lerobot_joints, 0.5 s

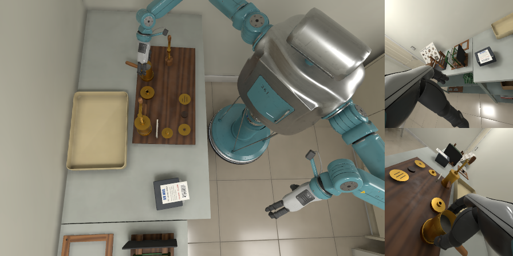R joints 87 94 -95 92 120 -47 -52, 418 -510 102, 0 0 -100, 82 57 0, 64, tips 15 7 124, 21 86 126, 4 86 126. L joints 128 69 -90 126 84 -86 57, 441 279 337, 0 0 -100, -100 0 0, 96, tips 15 12 123, 21 -106 124, 4 -106 125. Torso joints 297. Base. Camera 725 49 1142, -25 -17 -95, -76 65 9
{"right_j1.pos": 86.5, "right_j2.pos": 94.1, "right_j3.pos": -94.6, "right_j4.pos": 91.9, "right_j5.pos": 120.1, "right_j6.pos": -47.1, "right_j7.pos": -52.4, "right_grip.pos": 67, "right_thumb_x.pos": 15.0, "right_thumb_y.pos": 7.1, "right_thumb_z.pos": 124.4, "right_index_x.pos": 21.2, "right_index_y.pos": 86.0, "right_index_z.pos": 125.7, "right_middle_x.pos": 4.4, "right_middle_y.pos": 86.3, "right_middle_z.pos": 125.6, "left_j1.pos": 128.3, "left_j2.pos": 69.0, "left_j3.pos": -90.4, "left_j4.pos": 125.9, "left_j5.pos": 84.4, "left_j6.pos": -86.2, "left_j7.pos": 57.2, "left_grip.pos": 100, "left_thumb_x.pos": 15.2, "left_thumb_y.pos": 12.0, "left_thumb_z.pos": 123.1, "left_index_x.pos": 21.2, "left_index_y.pos": -105.7, "left_index_z.pos": 124.2, "left_middle_x.pos": 4.1, "left_middle_y.pos": -106.2, "left_middle_z.pos": 125.3, "t1.pos": 297.3, "forward.pos": 0.0, "left.pos": 0.0, "turn_left.pos": 0.0}

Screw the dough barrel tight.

{"right_j1.pos": 89.7, "right_j2.pos": 72.0, "right_j3.pos": -96.1, "right_j4.pos": 57.9, "right_j5.pos": 130.4, "right_j6.pos": -91.0, "right_j7.pos": -112.6, "right_grip.pos": 66, "right_thumb_x.pos": 15.4, "right_thumb_y.pos": 6.5, "right_thumb_z.pos": 124.4, "right_index_x.pos": 21.2, "right_index_y.pos": 85.7, "right_index_z.pos": 125.7, "right_middle_x.pos": 4.4, "right_middle_y.pos": 86.2, "right_middle_z.pos": 125.6, "left_j1.pos": 128.3, "left_j2.pos": 69.0, "left_j3.pos": -90.4, "left_j4.pos": 125.9, "left_j5.pos": 84.4, "left_j6.pos": -86.2, "left_j7.pos": 57.2, "left_grip.pos": 100, "left_thumb_x.pos": 15.2, "left_thumb_y.pos": 12.0, "left_thumb_z.pos": 123.1, "left_index_x.pos": 21.2, "left_index_y.pos": -105.7, "left_index_z.pos": 124.2, "left_middle_x.pos": 4.1, "left_middle_y.pos": -106.2, "left_middle_z.pos": 125.3, "t1.pos": 297.2, "forward.pos": 0.0, "left.pos": 0.0, "turn_left.pos": 0.0}
